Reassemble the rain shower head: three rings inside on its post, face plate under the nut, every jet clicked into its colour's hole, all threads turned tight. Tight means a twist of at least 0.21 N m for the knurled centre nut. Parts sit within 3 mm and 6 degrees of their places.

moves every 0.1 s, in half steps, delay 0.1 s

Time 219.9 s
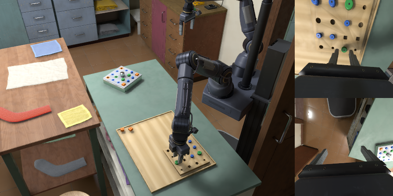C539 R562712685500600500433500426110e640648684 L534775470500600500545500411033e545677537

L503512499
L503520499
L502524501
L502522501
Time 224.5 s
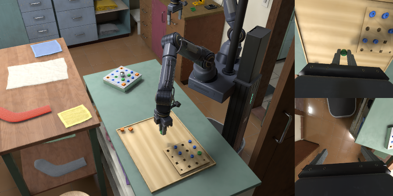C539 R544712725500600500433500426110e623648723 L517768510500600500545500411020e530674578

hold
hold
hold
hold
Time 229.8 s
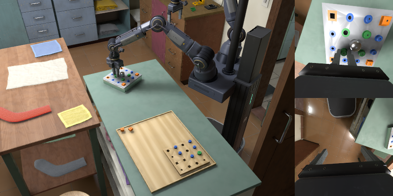C539 R545712724500600500433500426110e623647723 L444774646500600500580500440020e514680648

L502536501
L502536501
hold
hold
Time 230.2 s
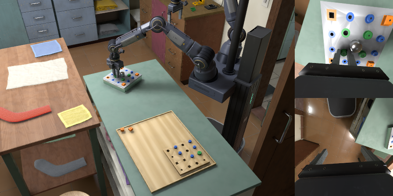C539 R545712725500600500433500426110e623648723 L444776646500600500580500440020e513682648

L502518501
L502510501
L502502501
L502496501
L502494501
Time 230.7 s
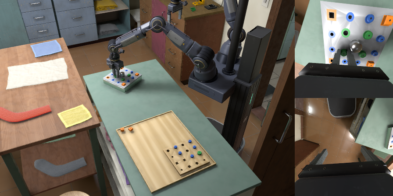C539 R545713725500600500433500426110e623648723 L444776646500600500580500440020e514681648

hold
hold
hold
L502494501499500502512
hold
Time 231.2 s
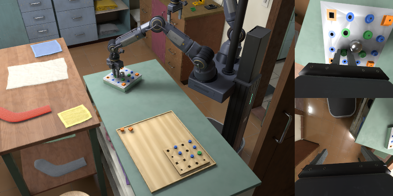C539 R545712724500600500433500426110e623648723 L444776646500600500580500440020e514681648

hold
hold
hold
hold
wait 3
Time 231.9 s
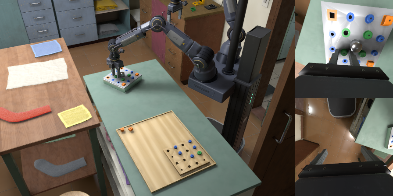C539 R545712724500600500433500426110e623648723 L444775647500600500580500440032e514680648

L503486499
L505470497
L513456487
L525452470
L542462444500502500500
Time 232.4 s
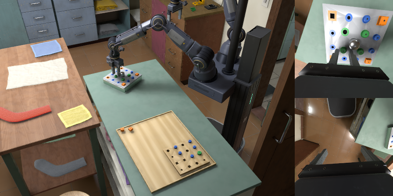C539 R545712724500600500433500426110e623648723 L444770645500600500580500440032e516677647

L560474423500504500500
L570488412500506500500
L571494410500506500500
L571498410501508498500
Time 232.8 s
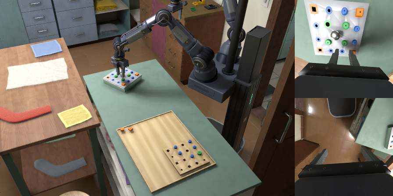C539 R545712724500600500433500426110e623648723 L457765629499600500578501438032e524663637

L571498408501508498500
L571498408500508500500
L571498408500508500500e530472455
L571498410498508499500
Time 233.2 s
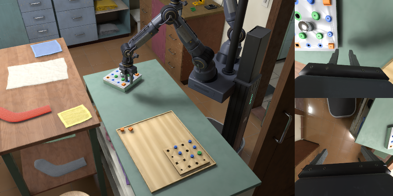C539 R545712724500600500433500426110e623648723 L471765610499600501574501433032e531656626

L569498409498510499500
L569498409500510500500
L571498408500510500500
L571498408500510500500
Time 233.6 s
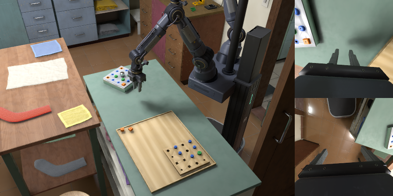C539 R545712724500600500433500426110e623648723 L485765591499600501570501428032e537652615

L569498409500510500500
L569498407500510500500
L571498410498510499500
L571498408498510499500
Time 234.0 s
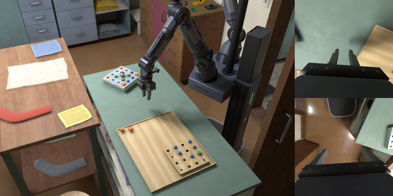C539 R545712724500600500433500426110e623648723 L499765572499600501564501423032e542651607

L569498409500510500500
L568498411500510500500
L568500411500510500500
L571500410498510499500
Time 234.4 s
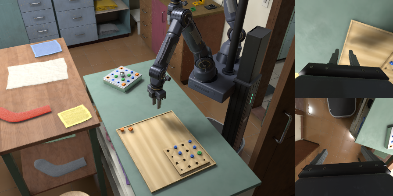C539 R545712724500600500433500426110e623648723 L513765552500600501558501419032e542652600

L568500411498510499500
L571498408500510500500
L571498408500510500500
L569498407499508502500
